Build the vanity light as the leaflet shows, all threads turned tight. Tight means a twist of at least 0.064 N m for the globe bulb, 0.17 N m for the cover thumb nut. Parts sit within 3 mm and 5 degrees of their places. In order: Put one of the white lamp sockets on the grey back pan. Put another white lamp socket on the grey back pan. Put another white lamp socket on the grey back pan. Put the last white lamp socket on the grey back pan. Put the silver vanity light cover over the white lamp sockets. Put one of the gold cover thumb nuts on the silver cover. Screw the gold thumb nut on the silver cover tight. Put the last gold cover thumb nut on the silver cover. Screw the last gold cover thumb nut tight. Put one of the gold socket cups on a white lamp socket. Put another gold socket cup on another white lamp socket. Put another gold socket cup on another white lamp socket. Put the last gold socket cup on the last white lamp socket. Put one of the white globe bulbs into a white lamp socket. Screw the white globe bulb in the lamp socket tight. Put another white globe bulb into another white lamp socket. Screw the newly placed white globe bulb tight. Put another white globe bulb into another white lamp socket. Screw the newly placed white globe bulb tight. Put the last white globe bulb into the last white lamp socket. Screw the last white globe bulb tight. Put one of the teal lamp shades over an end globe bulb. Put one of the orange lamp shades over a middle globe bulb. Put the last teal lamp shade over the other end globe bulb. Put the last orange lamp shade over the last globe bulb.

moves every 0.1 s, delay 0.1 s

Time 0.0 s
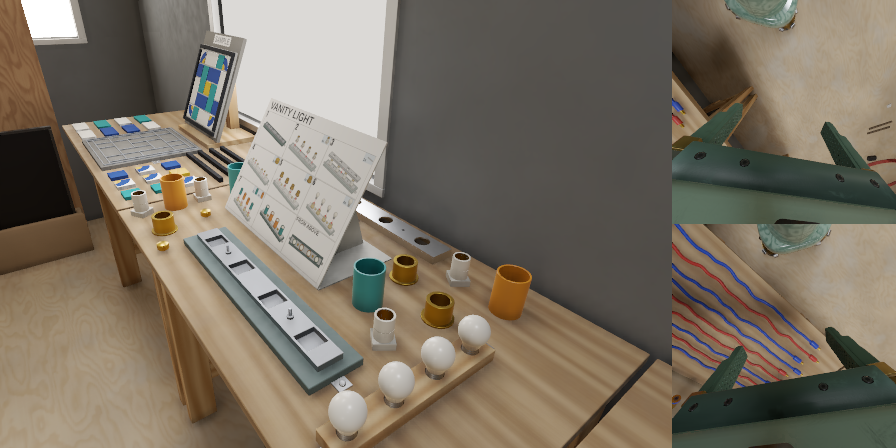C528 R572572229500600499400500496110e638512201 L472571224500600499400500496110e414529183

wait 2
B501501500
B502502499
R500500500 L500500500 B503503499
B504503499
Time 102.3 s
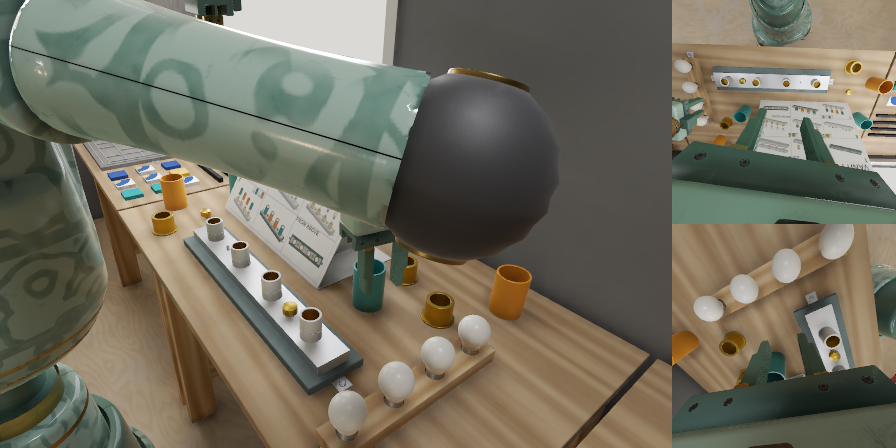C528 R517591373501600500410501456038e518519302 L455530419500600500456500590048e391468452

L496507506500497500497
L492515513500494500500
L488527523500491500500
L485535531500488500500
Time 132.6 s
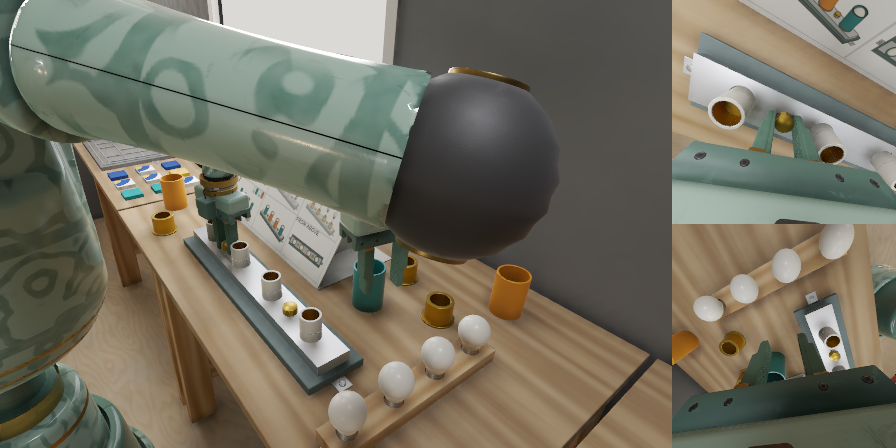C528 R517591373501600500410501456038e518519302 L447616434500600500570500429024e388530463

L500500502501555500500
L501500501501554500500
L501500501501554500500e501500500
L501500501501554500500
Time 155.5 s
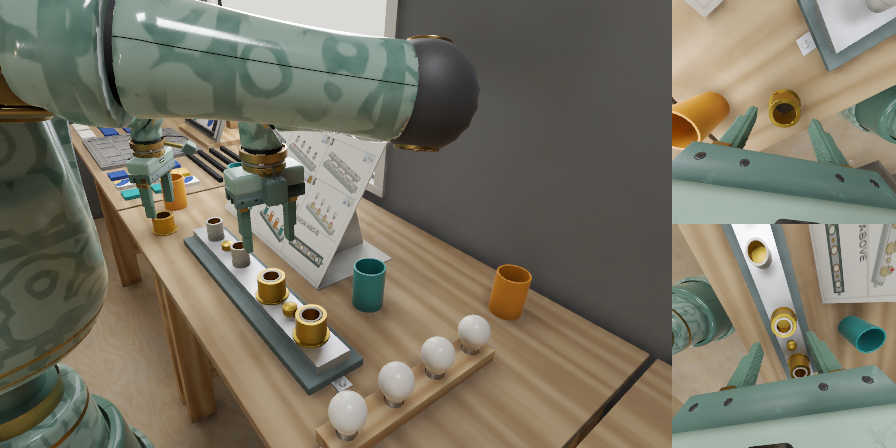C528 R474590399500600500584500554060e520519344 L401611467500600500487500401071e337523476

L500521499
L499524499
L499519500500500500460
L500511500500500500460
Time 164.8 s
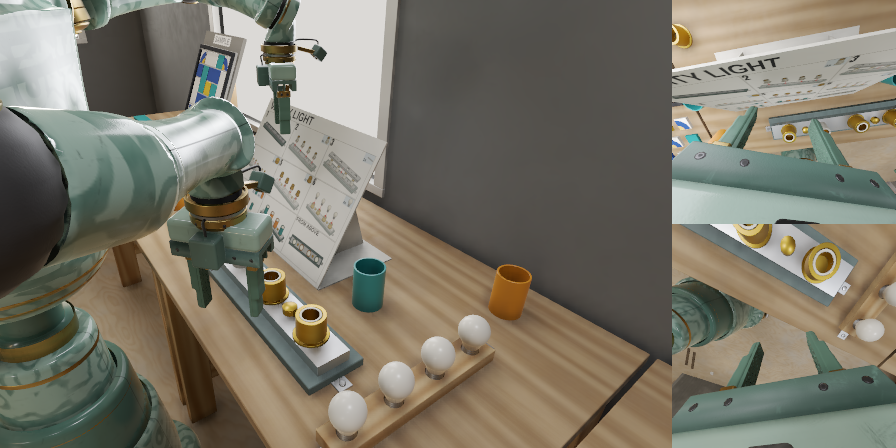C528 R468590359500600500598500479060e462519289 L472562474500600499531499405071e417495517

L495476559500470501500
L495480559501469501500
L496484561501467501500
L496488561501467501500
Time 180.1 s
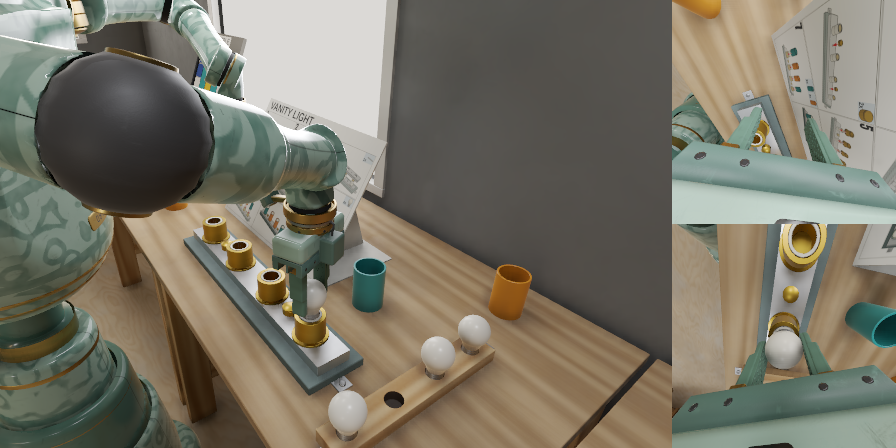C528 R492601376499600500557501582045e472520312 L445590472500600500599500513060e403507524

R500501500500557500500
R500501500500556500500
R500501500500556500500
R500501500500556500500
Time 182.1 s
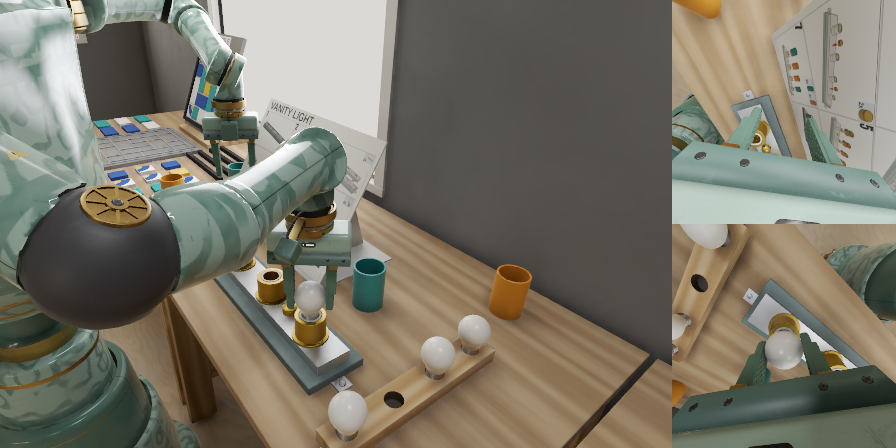C528 R493602376499600500401499511045e465540309 L445590472500600500599500513060e403507524

R499501500500532500500
R499501500500511500500
hold
hold
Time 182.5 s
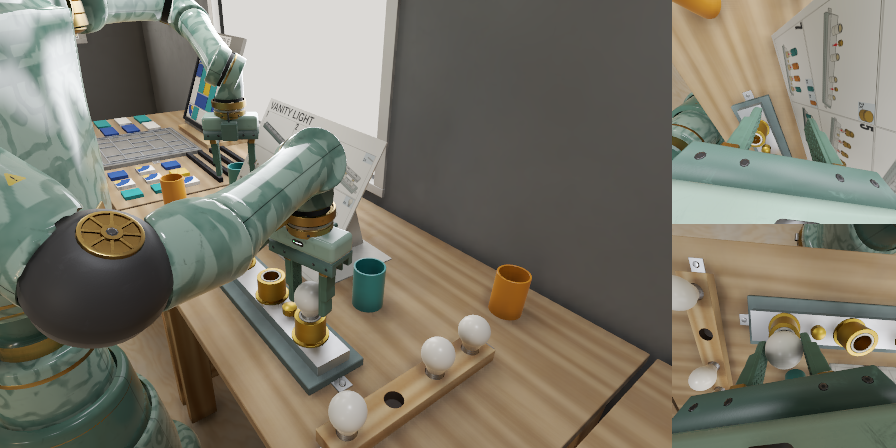C528 R492602376499600500418500558045e463543310 L445590472500600500599500513060e403507524

R499501500500499501511
hold
R500500500
hold
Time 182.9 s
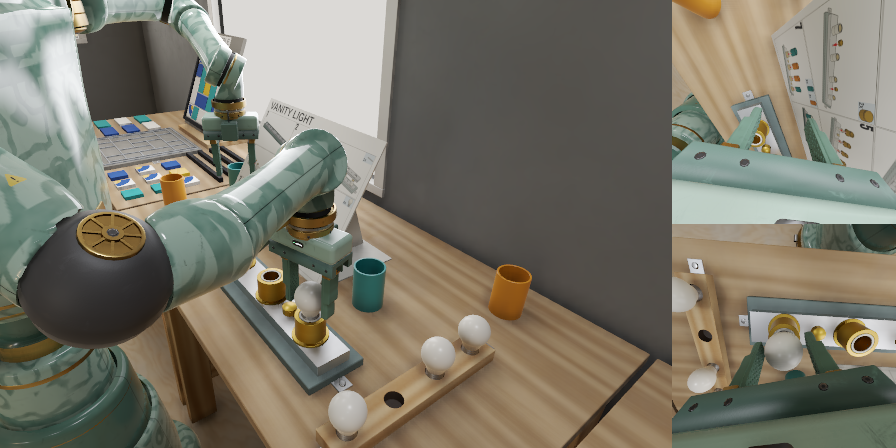C528 R492602376498600500418499558056e463544310 L445591472500600500599500513060e403507524

R500499500500496499500
R500499500500477500500
R500499500500457500500
R500498500500447500500
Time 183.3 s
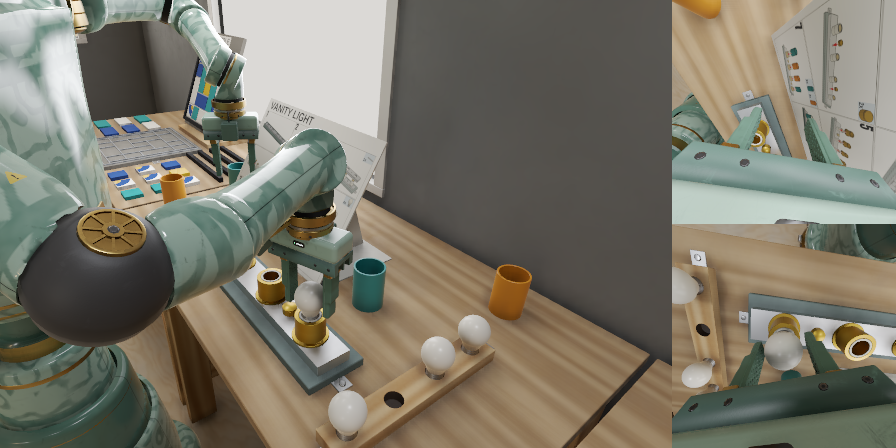C528 R492602376499600500411499545056e463542310 L445590472500600500599500513060e403507524

R500498500500446500500
R500499500501447500500
R500499500501446501500
R500499500500446500500
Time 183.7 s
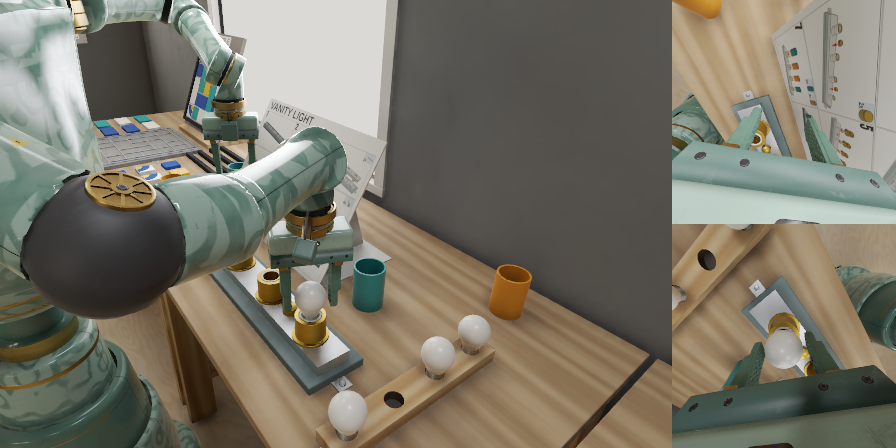C528 R492602376499600500406499467056e466536309 L445590472500600500599500513060e403507524

R500499500500446500500
R499499500500446500500
R500499500500446500500
R500500500500445500500
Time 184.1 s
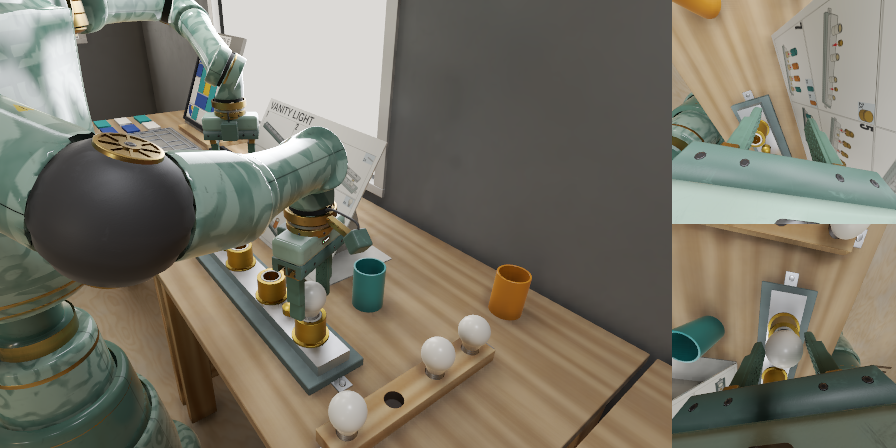C528 R492602376499600500460499408056e468530310 L445591472500600500599500513060e403507524

R500500500500446500500
R500499500501446500500
R500499500501445501500
R499499500500446500500
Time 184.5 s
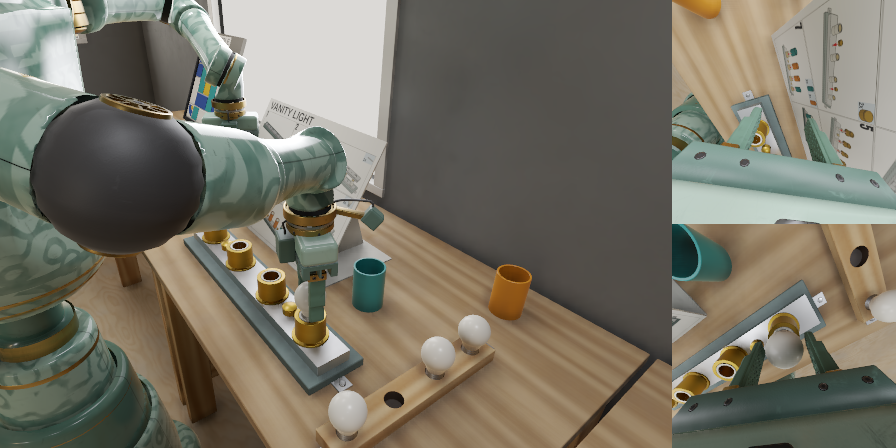C528 R493602376499600500540500408056e470525310 L445591472500600500599500513060e403507524

R500499500500446500500
R500499500500446500500
R500499500500446500500
R499499500500446500500
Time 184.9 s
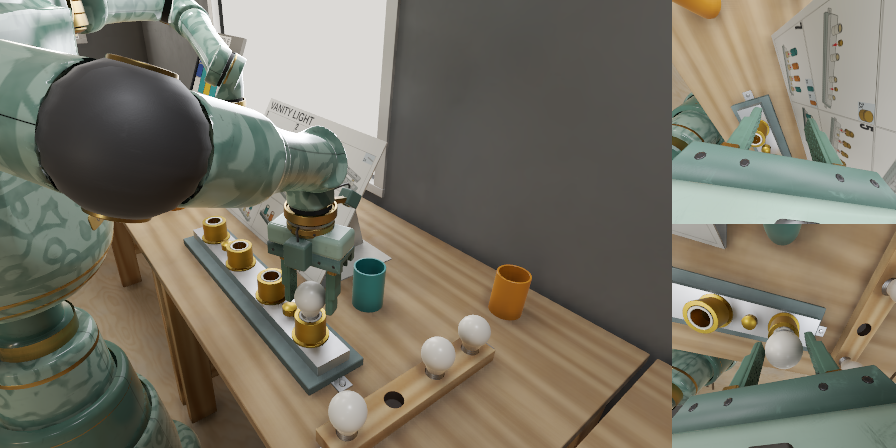C528 R493602376499600500595501467056e472519312 L445591472500600500599500513060e403507524

R499500500500446500500
R500500500500446500500
R500499500500445501500
R500499500500445501500
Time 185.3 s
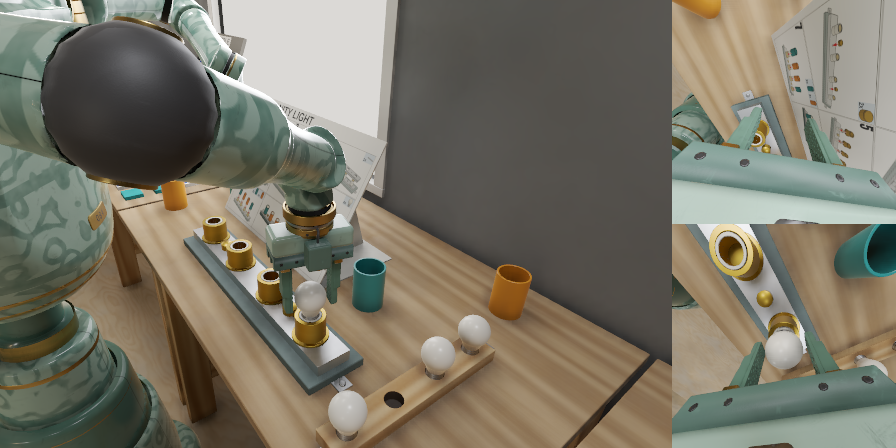C528 R493602376499600500588501547056e473515314 L445590472500600500599500513060e403507524

R500499500501446500500
R499500500501446500500
R499500500500446500500
R500499500500446500500
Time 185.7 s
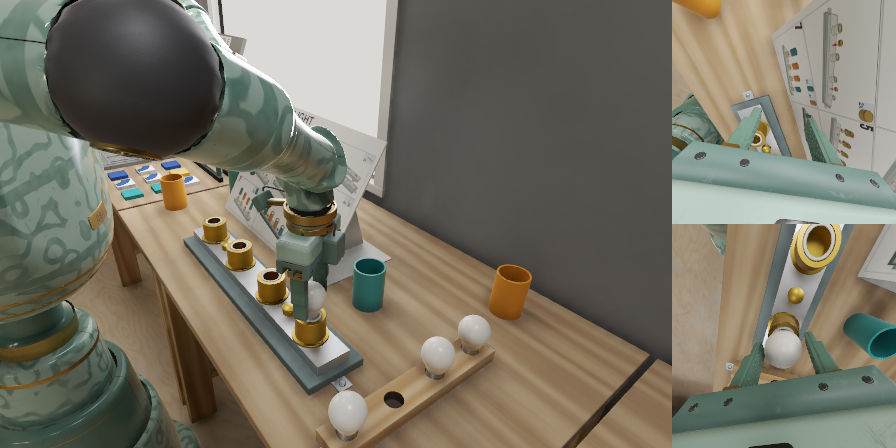C528 R492602376499600500526500597056e473511315 L445590472500600500599500513060e403507524

R500499500500449500500
R499500499500469500500
R500500500500489500500
R500499500
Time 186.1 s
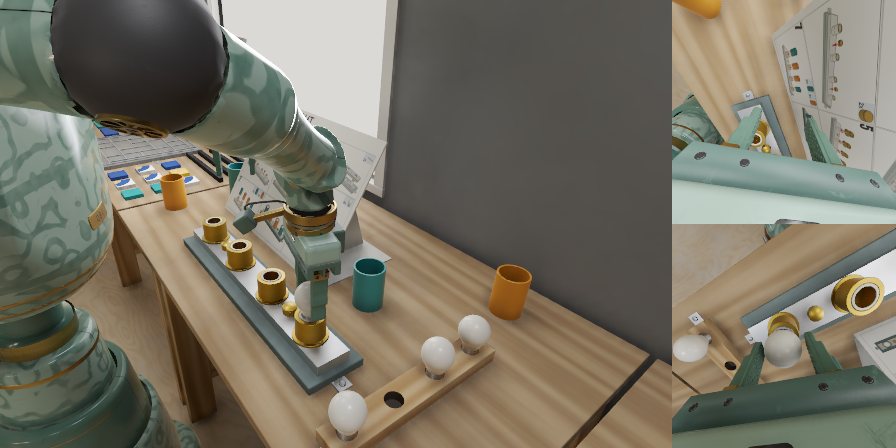C528 R492602376499600500459499591056e474508317 L445591472500600500599500513060e403507524

hold
R499499500500500500488
hold
R500500499
hold
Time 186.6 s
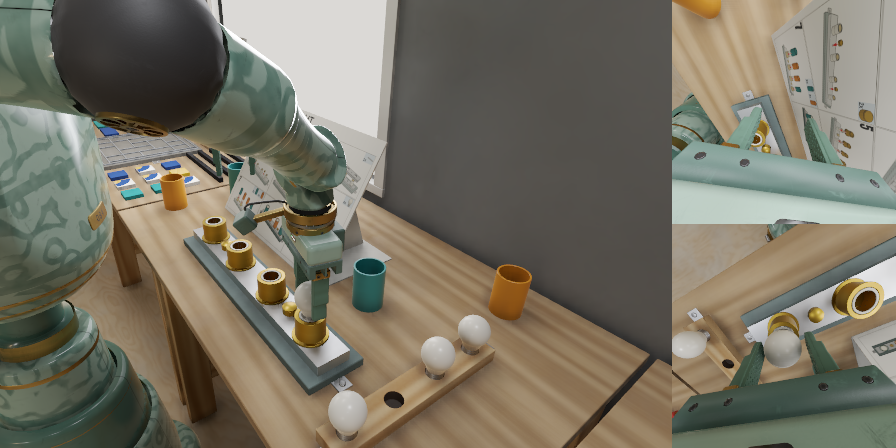C528 R492601376499600500458499591056e474508317 L445590472500600500599500513060e403507524

hold
R499500500500500500497
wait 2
R500500500500504500500
R500500500500523500500
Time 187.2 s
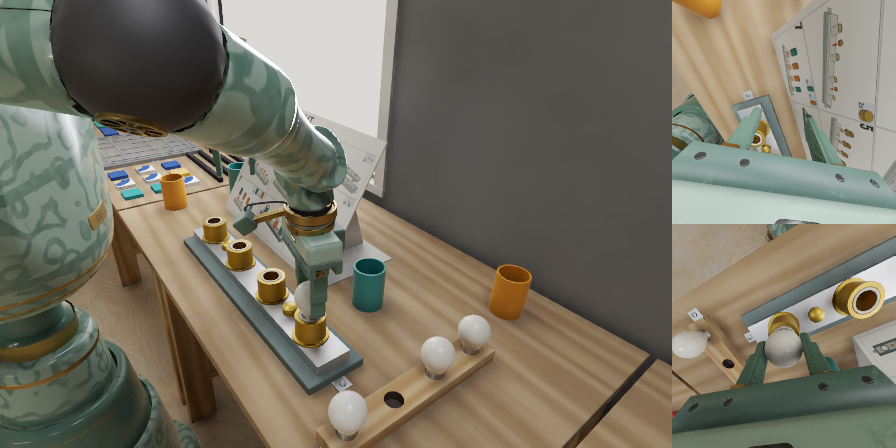C528 R492602376499600500458500591045e474508317 L445591472500600500599500513060e403507524

R500500500500543500500
R499500500500552500500
R499500500500554500500
R500500500500554500500
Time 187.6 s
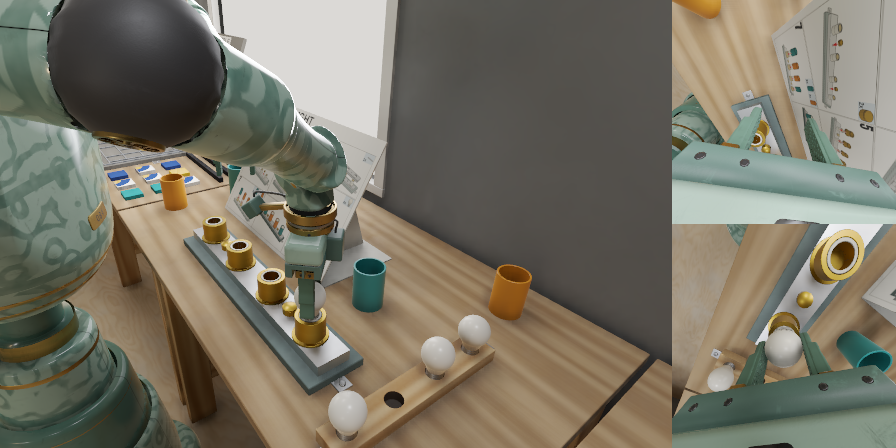C528 R492602376499600500520500598045e473510316 L445590472500600500599500513060e403507524

R500500500500555500500
R499500500500555500500
R499500500500554500500
R499500501500554500500
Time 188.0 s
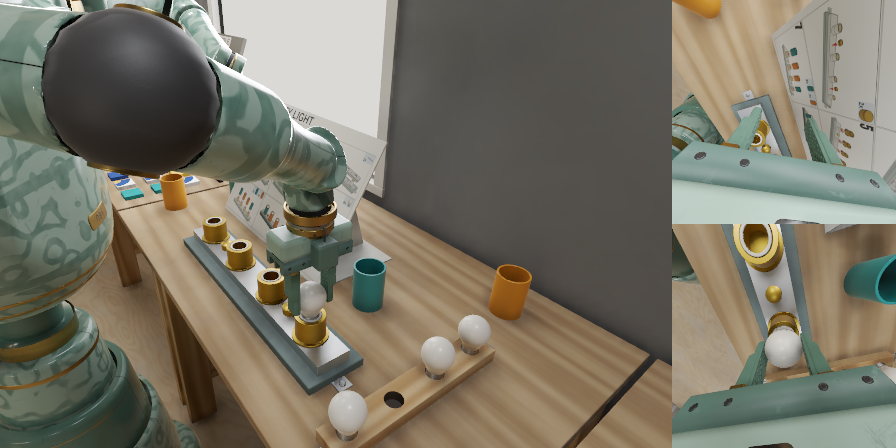C528 R493602376499600500586501551045e473514314 L445590472500600500599500513060e403507524

R499500501500554500500
R499500501500554500500
R500500501500554500500
R500500500500554500500
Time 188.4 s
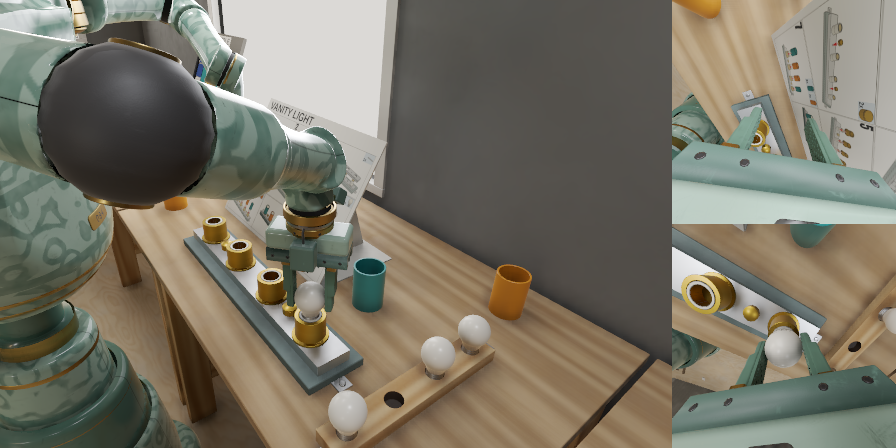C528 R492602376499600499596501472045e472518313 L445590472500600500599500513060e403507524

R500500500501553500500
R500500501500554500500
R499500501500554500500
R500500500500554500500
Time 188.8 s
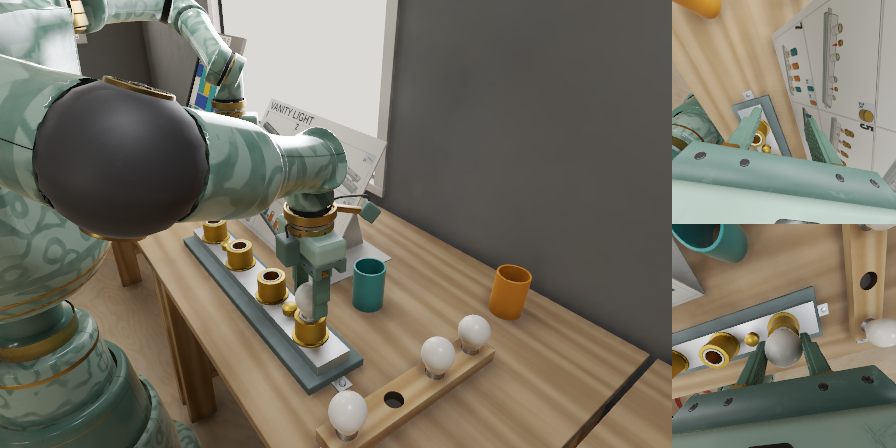C528 R492602376499600499546500411045e471523311 L445590472500600500599500513060e403507524

R500500500500554500500
R500500500500554500500
R500500500500554500500
R500500500500554499500
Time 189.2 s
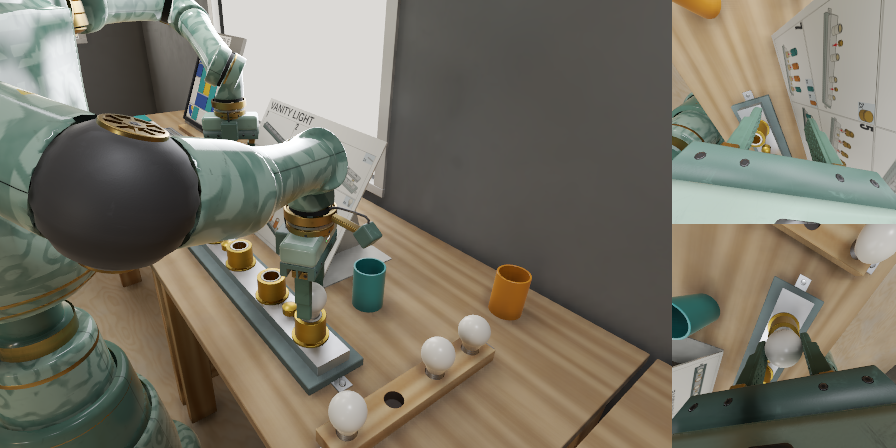C528 R492602376499600499466499406045e469528310 L445590472500600500599500513060e403507524

R500500500500555499500
R499500500500554500500
R499500500500554500500
R499500500500554500500
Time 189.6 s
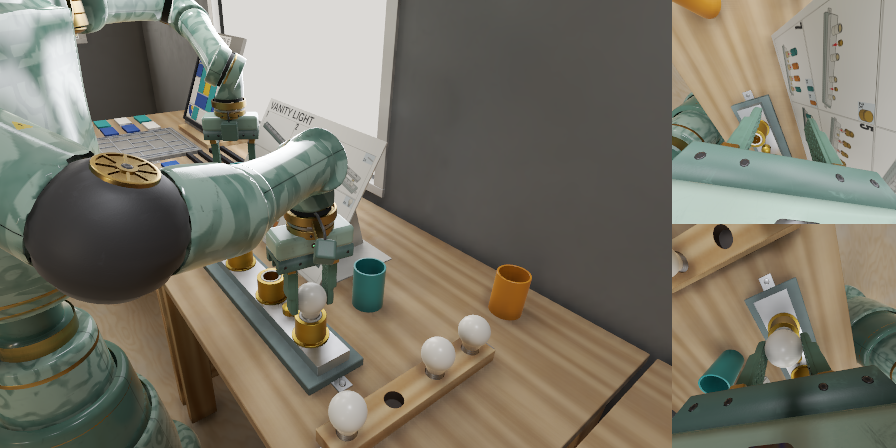C528 R493602376499600500408499461045e467534310 L445590472500600500599500513060e403507524

R499500500500554500500
R499501500500554500500
R499501500500550500500
R499500500500531500500
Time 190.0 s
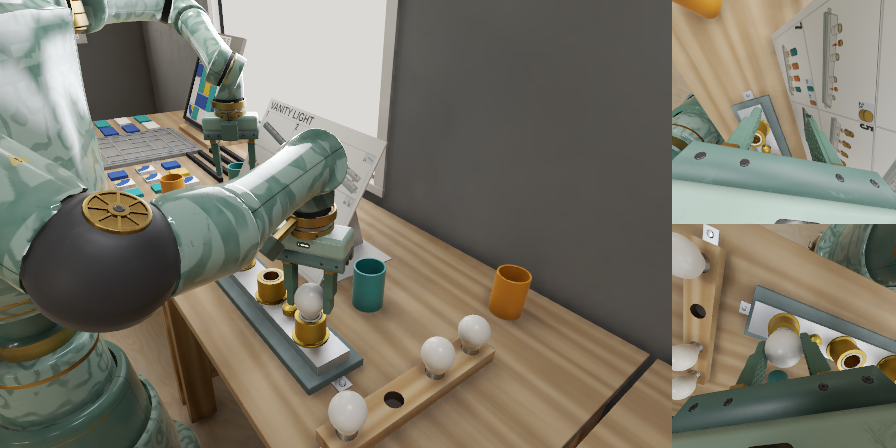C528 R493602376499600500409499540045e465540310 L445590472500600500599500513060e403507524

R499500500500510500500
hold
hold
R499500500500500500511
hold
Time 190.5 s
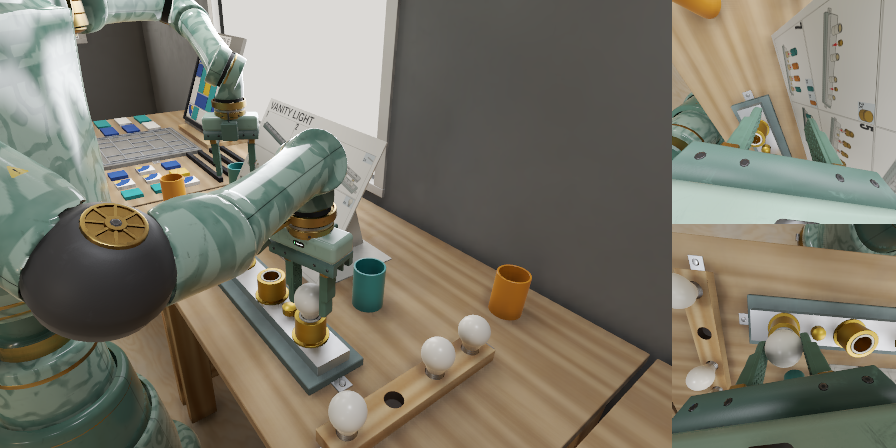C528 R493602376499600500417499556045e463542310 L445590472500600500599500513060e403507524

hold
hold
R500500500500487500500
R500500500500465500500
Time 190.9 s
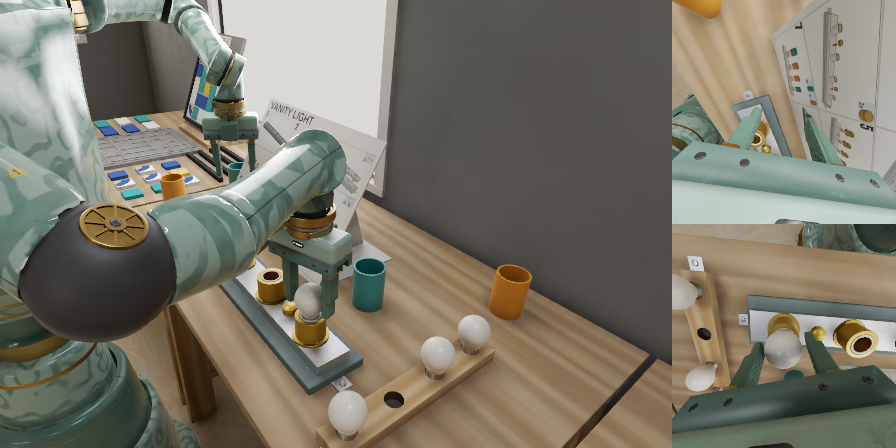C528 R492602376499600500417499556056e463542310 L445590472500600500599500513060e403507524

R500499499500450500500
R500499499500445501500
R500499500500445501500
R500499500501446500500
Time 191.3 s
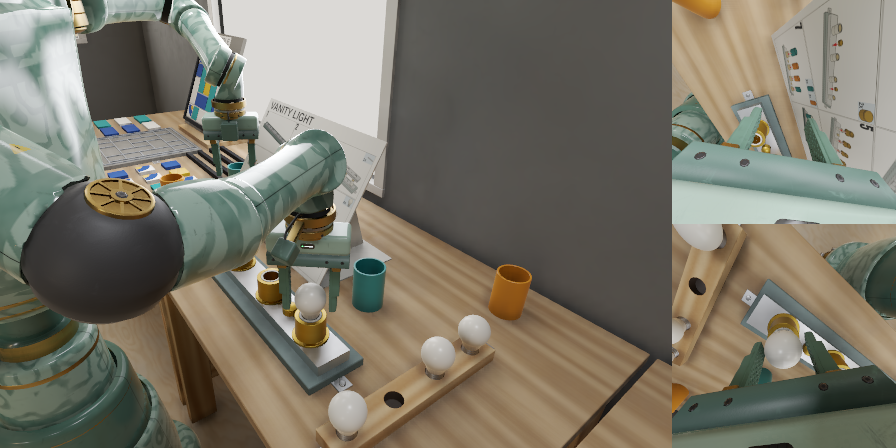C528 R492602376499600500400499493056e466537310 L445590472500600500599500513060e403507524

R500499500501445500500
R499499500500445500500
R500499500500445500500
R500500500500445500500
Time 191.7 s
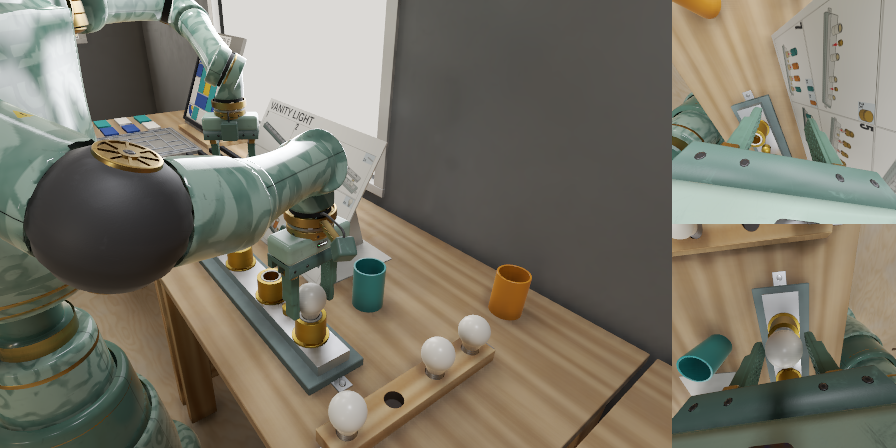C528 R492602376499600500438499422056e468531310 L445590472500600500599500513060e403507524

R500500500500458500500
R499499500500480500500
R499499500500495500487
hold
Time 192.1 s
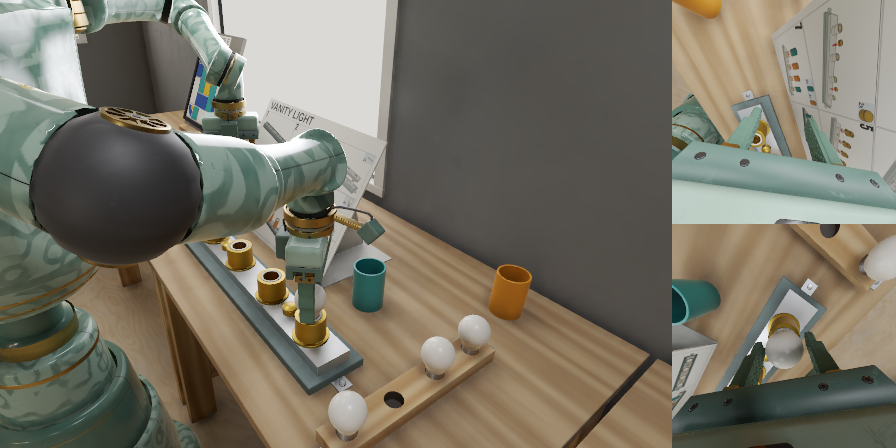C528 R493602376499600500492500400056e470527310 L445591472500600500599500513060e403507524

hold
hold
R500500499500513500500
R500500499500534500500
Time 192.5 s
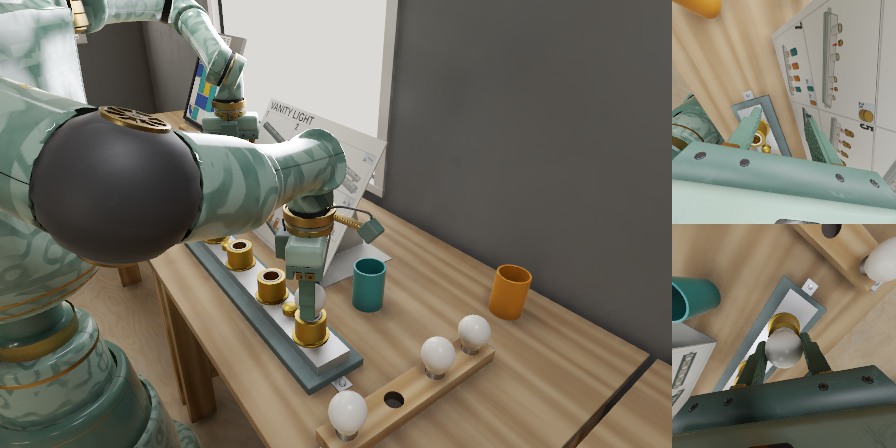C528 R492602376499600500491500400045e470527310 L445590472500600500599500513060e403507524

R500500500500549500500
R499500500500554500500
R499500500500554500500
R499500500500554500500
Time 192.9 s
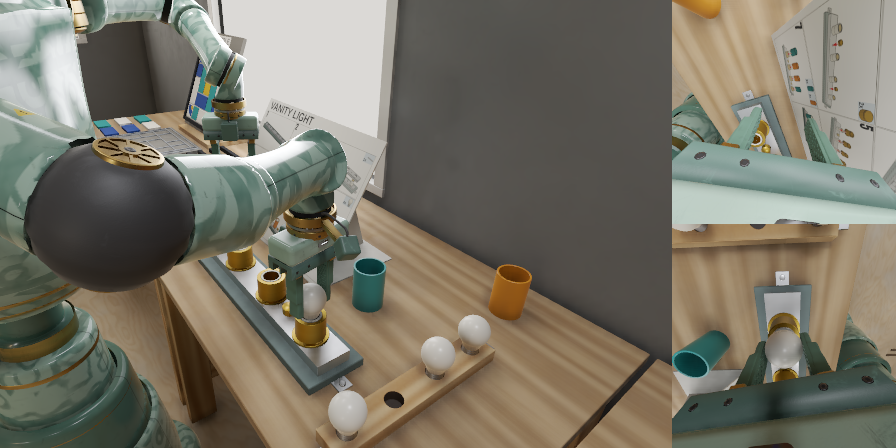C528 R492602376499600500427499432045e468531310 L445590472500600500599500513060e403507524

R499500500500555500500
R499500500500554500500
R500500499500542500500
R499500500500521500500
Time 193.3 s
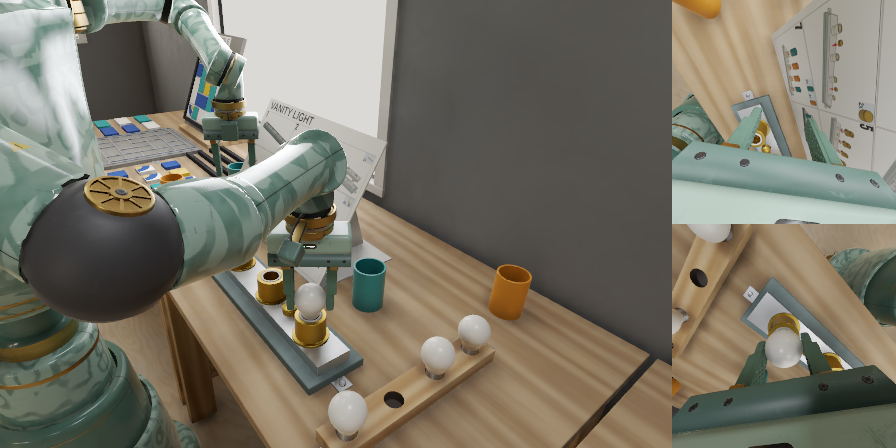C528 R493602376499600500400499504046e466537309 L445590472500600500599500513060e403507524

R499500500
R500500500499501500495
hold
hold
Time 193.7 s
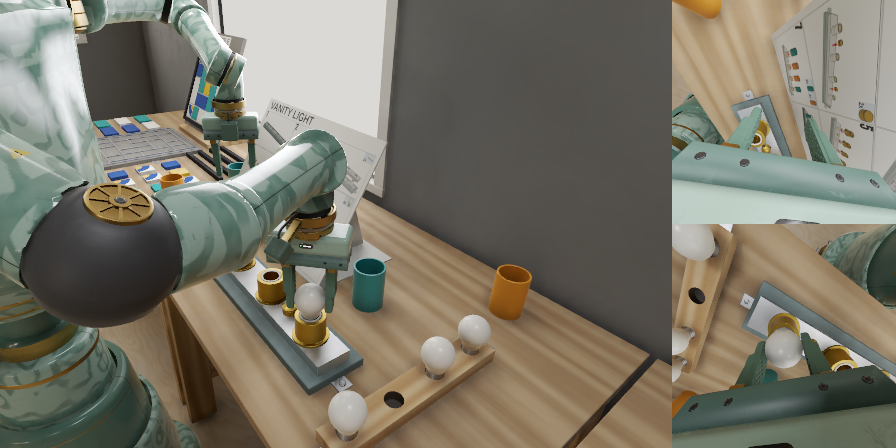C528 R493602376499600500401499514046e465539309 L445590472500600500599500513060e403507524

hold
R499500500500500500514
hold
hold
hold
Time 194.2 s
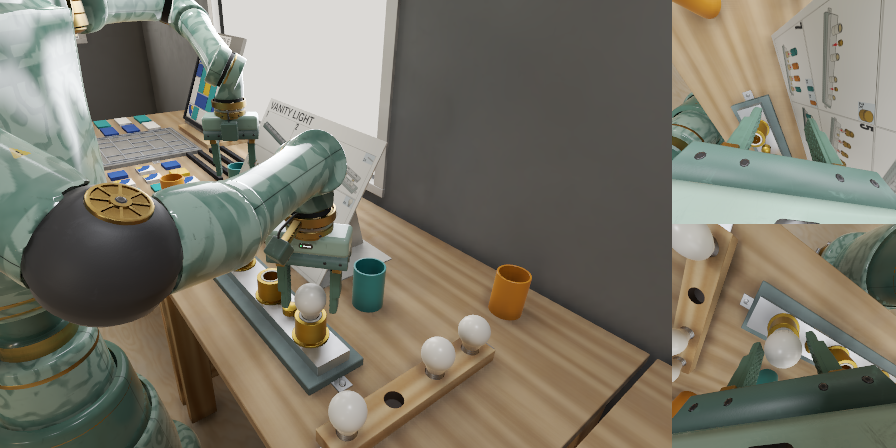C528 R492602376499600500401499514060e465539310 L445591472500600500599500513060e403507524

R500494500500496500500
R500484500500488500500
R502476494500477500500
R505473485500465500500
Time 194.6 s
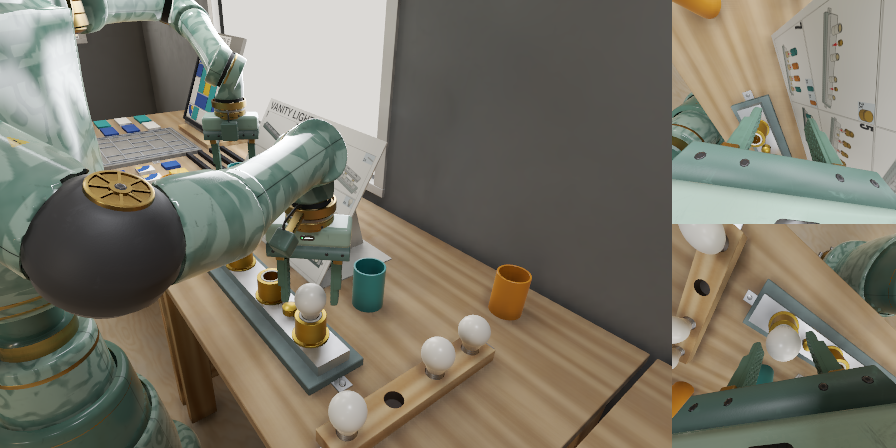C528 R493598376499600500400499501060e466536309 L445591472500600500599500513060e403507524

R509481473500456501500
R514495459500452500500
R517505451500451500506
R517508449500451500500
